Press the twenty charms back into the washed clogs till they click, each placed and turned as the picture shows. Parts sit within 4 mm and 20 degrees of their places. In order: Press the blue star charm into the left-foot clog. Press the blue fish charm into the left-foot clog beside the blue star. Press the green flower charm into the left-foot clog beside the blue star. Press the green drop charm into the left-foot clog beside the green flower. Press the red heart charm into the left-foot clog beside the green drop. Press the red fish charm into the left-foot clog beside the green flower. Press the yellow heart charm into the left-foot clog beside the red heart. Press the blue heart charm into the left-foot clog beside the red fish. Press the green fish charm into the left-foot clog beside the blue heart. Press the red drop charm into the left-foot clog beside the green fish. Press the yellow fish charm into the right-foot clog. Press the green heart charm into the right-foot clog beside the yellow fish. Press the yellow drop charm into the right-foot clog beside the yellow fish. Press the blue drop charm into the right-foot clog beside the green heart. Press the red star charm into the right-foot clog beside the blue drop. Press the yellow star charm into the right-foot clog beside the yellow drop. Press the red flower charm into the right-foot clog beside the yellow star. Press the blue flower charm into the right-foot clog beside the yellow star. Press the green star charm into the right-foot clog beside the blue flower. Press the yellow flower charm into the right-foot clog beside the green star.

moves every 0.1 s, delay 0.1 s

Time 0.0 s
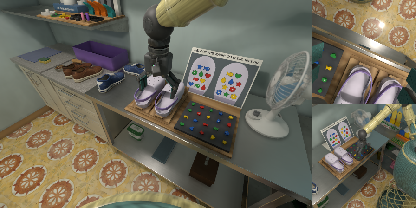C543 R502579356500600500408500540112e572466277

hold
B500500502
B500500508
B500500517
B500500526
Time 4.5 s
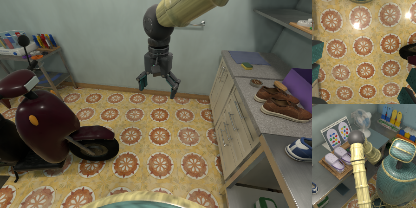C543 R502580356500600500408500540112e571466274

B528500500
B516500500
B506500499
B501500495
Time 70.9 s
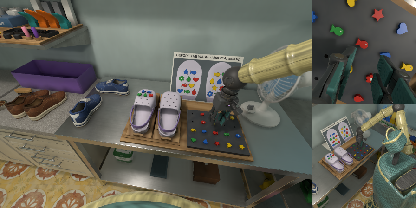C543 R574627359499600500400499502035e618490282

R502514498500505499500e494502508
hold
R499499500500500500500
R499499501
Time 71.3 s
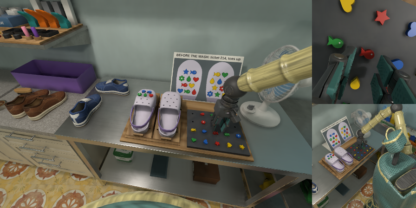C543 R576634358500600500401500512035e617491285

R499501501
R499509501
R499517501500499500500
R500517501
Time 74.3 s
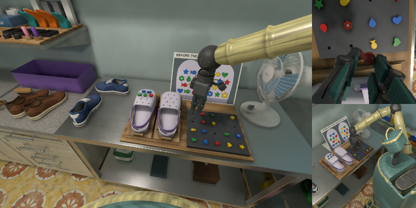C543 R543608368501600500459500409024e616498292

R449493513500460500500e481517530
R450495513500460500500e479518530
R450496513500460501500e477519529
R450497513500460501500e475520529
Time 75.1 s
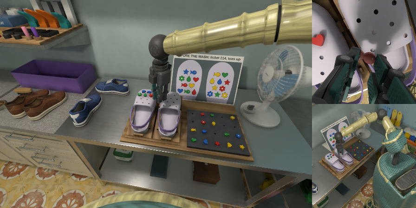C543 R502604379501600500567499426024e597512315

R456502511500464500500e470522522
R464502510501471500500e475518517
R473501507501478501500
R484501504500486501500
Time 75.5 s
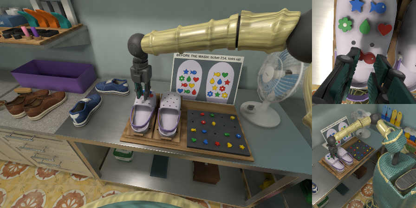C543 R482605385501600500596499474024e582523326

hold
R499500500
hold
hold
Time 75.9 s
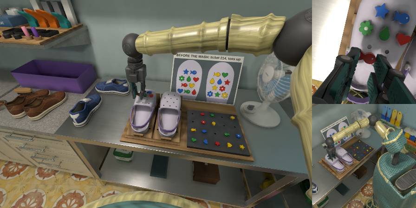C543 R479605386500600500598500482024e580523327

R502505503
R504510505
R503512504
R502511501
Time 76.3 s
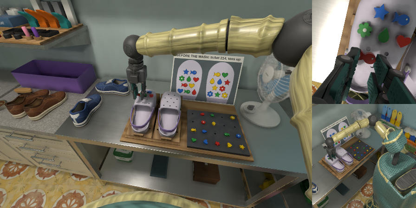C543 R480607387500600500598500482024e581525327

R501509500
R500507500
R500504500
hold
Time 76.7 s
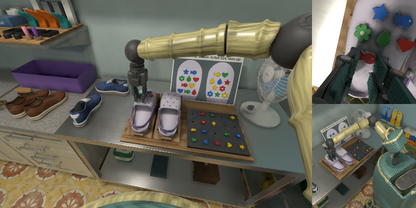C543 R480611387500600500598500482024e580526328

R499500499
hold
R499499499500499500500
hold
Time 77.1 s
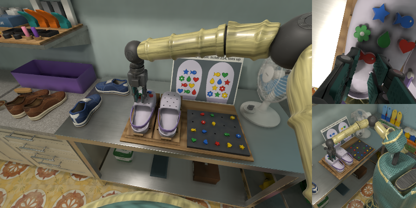C543 R480612387500600500598500482024e580526328

R500499499500500500511
hold
R500500500
hold
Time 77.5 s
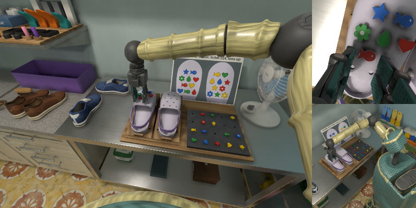C543 R480611387500600500598500482035e580526328

R500498499497500501500e502507503
R499495496491500502500e502513505
R500495495490500501500e500512505
Re499506502
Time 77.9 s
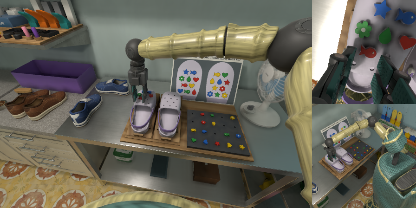C543 R480610386498600491598500482035e581530329

R499499499
R499499499500500500500
R500499500
R500500501500500500465
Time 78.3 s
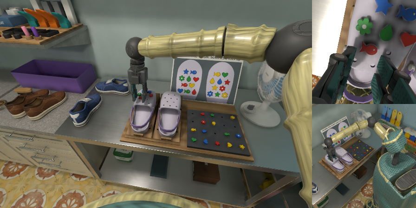C543 R480609386498599490598500482035e581530329

hold
hold
hold
hold
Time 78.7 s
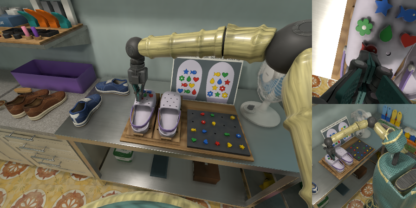C543 R480609386499599490598500482000e580530329

hold
R500503499
R499509499
R499513500
R500515500
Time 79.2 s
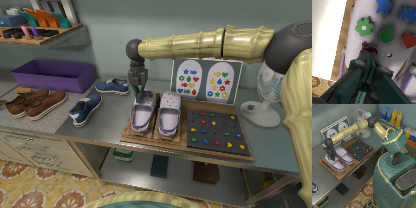C543 R480611386498600490598500482000e580530330

R500510500499500500500
R500495500
R500488500
R500489500
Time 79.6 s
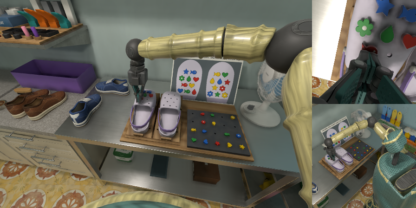C543 R480609386498599490598500482000e580529328

hold
hold
hold
hold
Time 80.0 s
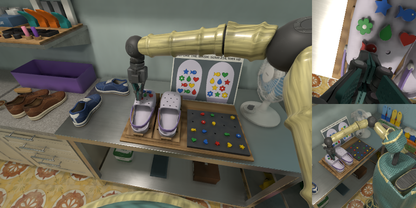C543 R480608386498599489598500482000e580528329

R518497491506500499535e521490491
R536495483511501498500e540479480
R549494477508501499500e549480475
R552495474e550487474
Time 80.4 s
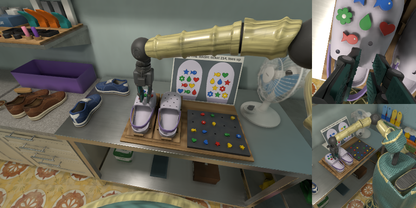C543 R493607380500600500598500481036e594522322

R552498475500501500500e550491473
R552499476e549494472
R553499474e548497471
R553501474e547499469
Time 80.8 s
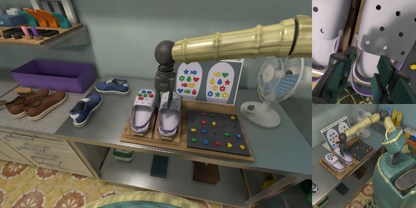C543 R513606370500600501598500481035e611520312

R553503475499501499500e545501467
R553505475e545503465
R553506474e544505463
R552507474499501500500e542507462
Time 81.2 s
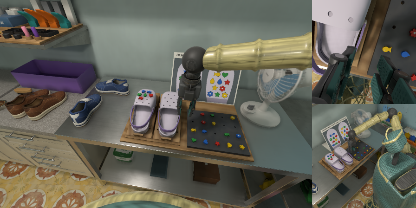C543 R536608358500600501598500480035e631520298

R552510475e540509460
R551512476e537510460
R550514476499501499500e536513460
R550516476e534516459
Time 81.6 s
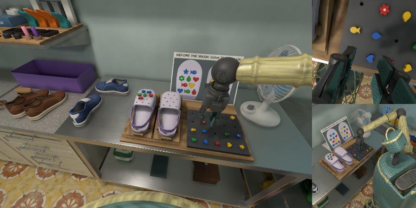C543 R558613347499600501598501479035e649524280

R548521476e532519459
R546525478e528521462
R538529481500501499500e523520469
R530532485e517519477
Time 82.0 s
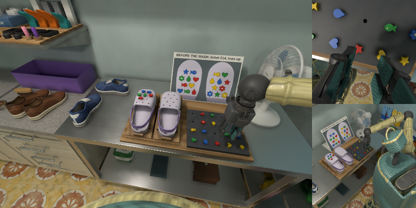C543 R579623337500600501597500478035e663532262

R518529491e510516489
R508522496
R502512498
R500503500
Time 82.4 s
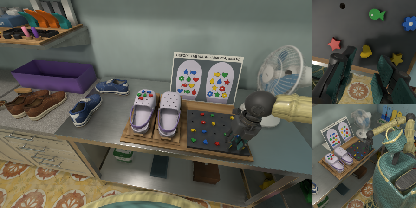C543 R586634333500600500597500477035e669540255

hold
hold
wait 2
R498500500
R498500501
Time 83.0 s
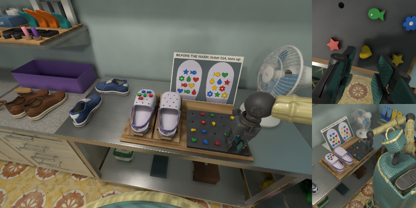C543 R586634334501600501597500477035e669540255

hold
hold
hold
R500509499
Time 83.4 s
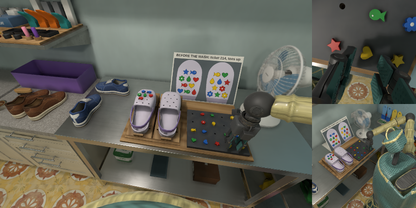C543 R586634334501600501597500477035e668539256

R500517499499501501500
R500517499
R500511500500500500500
R500504500
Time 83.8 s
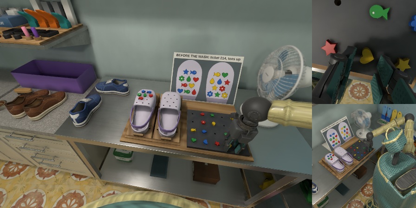C543 R586641333500600500597500476035e668542257

hold
hold
R500500500500500500480
hold
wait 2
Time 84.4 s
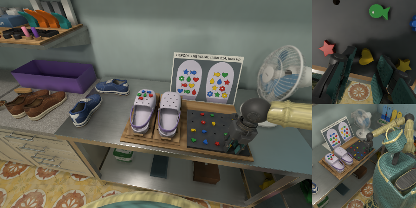C543 R586641334500600500597500477035e669542257

hold
hold
R499500500500500500494
hold
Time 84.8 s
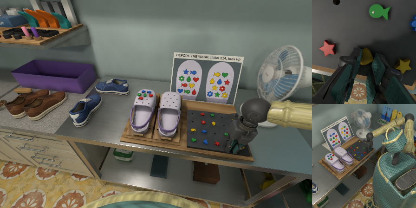C543 R586641334500600500597500477019e669542257

R499493500e501499497
R500481500e500494494
R497469502500504500500e498486494
R490462505500510500500e494481500
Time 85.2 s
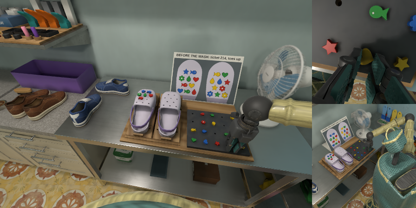C543 R586635334500600500597500476019e668539255

R479461511500515499500e487477512
R468463518500519499500e478473526
R459468523499520500500e472473535
R454474525499520501500e468474539
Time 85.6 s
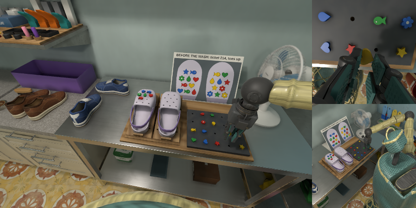C543 R577621338500600500590500457019e663531261

R453479526500519500500e465476540
R452483527501519500500e463480540
R450486528501520501500e460482540
R449489528501520501500e457483539
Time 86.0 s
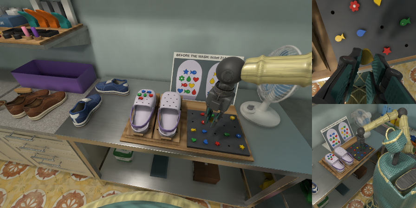C543 R554610351501600500571499429019e643518283

R448491528500520500500e455485538
R449492527500519500500e454488535
R449493528501519500500e453489533
R449495528501520501500e452490530
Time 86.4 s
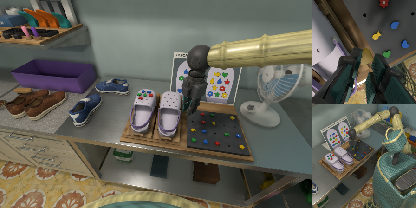C543 R532606363501600499546499411019e622512300

R449497528501520501500e451492529
R449498528501520500500e450495527
R449499528501520500500e448497525
R449500528501519500500e447499523
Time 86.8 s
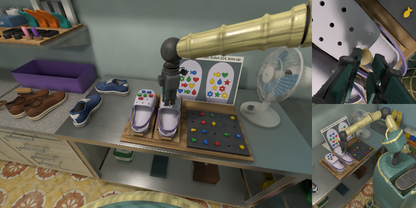C543 R512605374500600499521499402019e605510309

R451501527501519501500e450501521
R456502525501517501500e454503518
R465502521501514500500e462504513
R474502515501511500500
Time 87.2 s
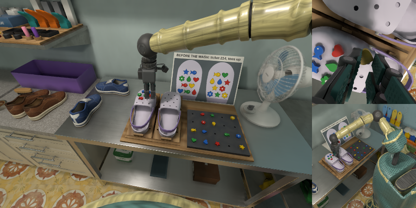C543 R489605387500600499491499400019e579511320

R484501509501507500500
R494500504
hold
hold
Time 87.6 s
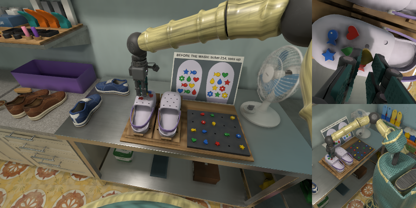C543 R483605391501600500482500402019e574511321

hold
hold
R502505499
R505509498499499501500
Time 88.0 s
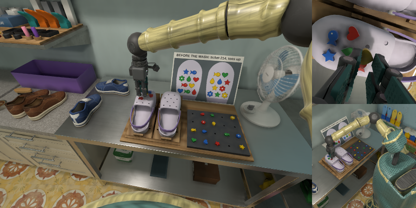C543 R483605391500600500482500402019e574511321

R505511499
R502511500500500500500
R500509500
R499507500
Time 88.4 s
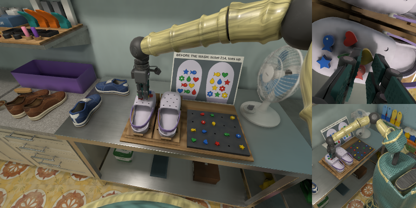C543 R485610390500600500483500402019e575513322

hold
hold
hold
hold
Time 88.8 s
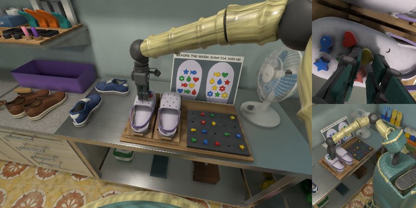C543 R485612390500600500483500402019e575513323

R499500499500500500516
hold
hold
hold
R499498501501500503500
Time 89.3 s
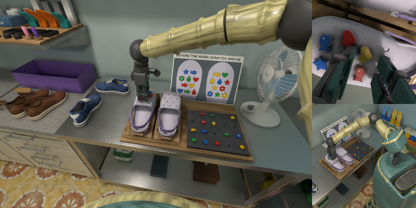C543 R485612390500600500483500402035e575513323

R496495502502500509500e521508500
R496494501501500510500
R499497500500500506500
hold
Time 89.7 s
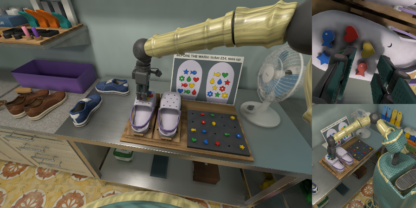C543 R483610391491600501483500402035e580516323

hold
hold
hold
R501501500
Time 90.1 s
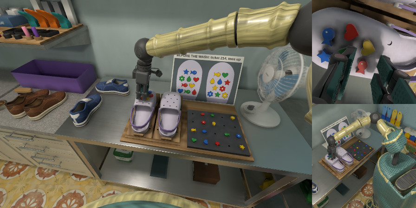C543 R483610391489599501483499402035e582516322

R501501500
R500501500
hold
hold
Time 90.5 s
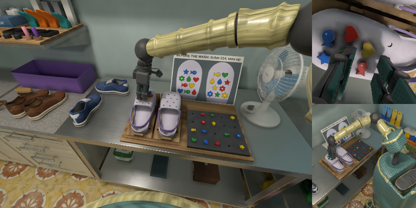C543 R483610391489599501482499402035e582516323

hold
R500499500500500500465
hold
R500500500
hold
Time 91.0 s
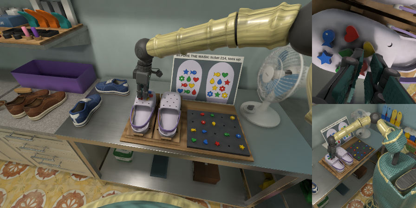C543 R484610391489599501483499402001e582516322

hold
hold
R500503500
R500509500
R500513500
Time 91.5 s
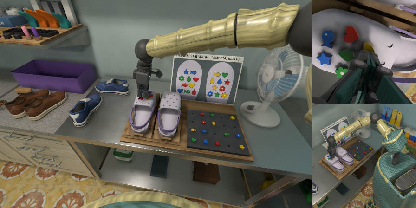C543 R484611391489599501482499402000e582516323

R500515500
R500510500500500500500
R500496500
R500489500e505498497
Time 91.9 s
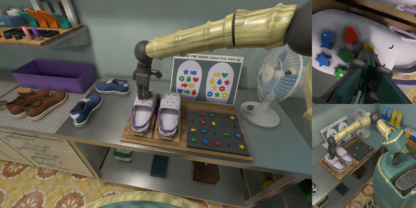C543 R484611391490599502482500402000e581516322

R500489500
hold
hold
hold
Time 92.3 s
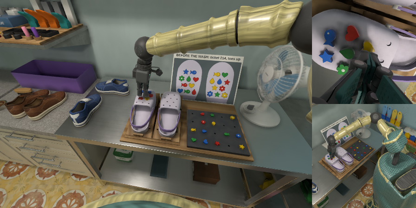C543 R484609391489599502482500402000e582515322

hold
hold
R500499499
hold
hold
